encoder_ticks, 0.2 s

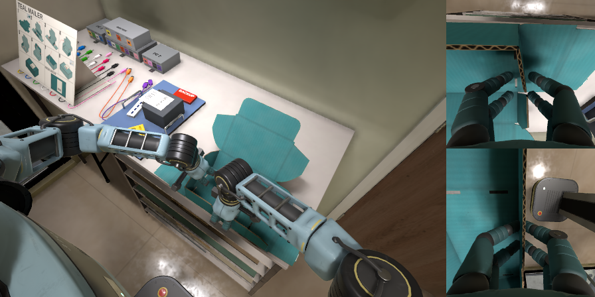R joints 81 20 -105 97 -97 74 74, 400 -23 909, -7 -1 -100, -99 -8 7, 0, tips 19 -6 129, 19 7 129, -19 7 129, -19 -6 129. L joints 44 39 -67 111 -143 89 158, 467 139 910, 31 6 -95, -9 100 4, 23, tips 18 19 131, 19 -20 131, -19 -20 131, -19 20 131. Torso joints 784. Base. Camera 177 -160 1591, 49 36 -80, 62 -78 3
2967,2272,855,3148,939,2893,2892,0,19,-6,129,19,7,129,-19,7,129,-19,-6,129,2553,2487,1285,3307,422,3060,3846,23,18,19,131,19,-20,131,-19,-20,131,-19,20,131,784,0,0,2048

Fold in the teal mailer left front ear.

2966,2271,854,3145,940,2894,2889,0,19,15,115,19,-26,105,-19,-26,104,-19,26,105,2549,2492,1279,3318,402,3053,3855,23,18,19,131,19,-20,131,-19,-19,131,-19,19,131,784,0,0,2048
